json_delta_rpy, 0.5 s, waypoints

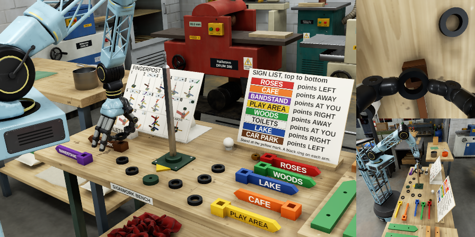R 498 369 56, 1 -1 -100, -99 -17 -1, 38, tips 0 -35 157, 30 104 172, 0 27 161, -30 103 173. Base. Camera -79 -1100 711, 47 81 -36, 85 -53 -7

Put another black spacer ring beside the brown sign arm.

{"arm": {"position": {"x": -4.3, "y": 2.5, "z": -10.4}, "rotation": {"roll": -0.2, "pitch": 0.3, "yaw": -1.6}, "grip": 0.16, "thumb": {"thumb_x": 0.0, "thumb_y": 7.0, "thumb_z": -3.0}, "index": {"index_x": 0.0, "index_y": -4.4, "index_z": 2.4}, "middle": {"middle_x": 0.0, "middle_y": -14.9, "middle_z": -5.7}, "ring": {"ring_x": 0.0, "ring_y": -2.3, "ring_z": 0.4}}}
